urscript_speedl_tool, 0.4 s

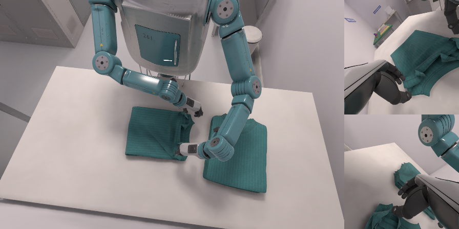R 106 768 344, 4 100 -1, 97 -4 -22, 33, tips 15 23 124, 21 71 125, 4 71 125. L 80 771 143, 4 100 -1, 100 -4 -9, 32, tips 15 -23 124, 21 -71 125, 4 -70 125. Base. Camera 860, 1 92 40, 100 -1 0

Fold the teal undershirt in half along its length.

speedl(in_tool([0.014, -0.067, -0.036, 0.08, 0.00, -0.02]), a=5) # right
rq_move(167) # right
set_thumb([0.000, 0.000, 0.000]) # right
set_index([0.000, 0.000, 0.000]) # right
set_middle([0.000, 0.000, 0.000]) # right
speedl(in_tool([0.007, -0.043, -0.037, 0.09, -0.01, 0.00]), a=5) # left
rq_move(168) # left
set_thumb([0.000, 0.000, 0.000]) # left
set_index([0.000, 0.000, 0.000]) # left
set_middle([0.000, 0.000, 0.000]) # left
set_base([0.000, 0.000, 0.000])
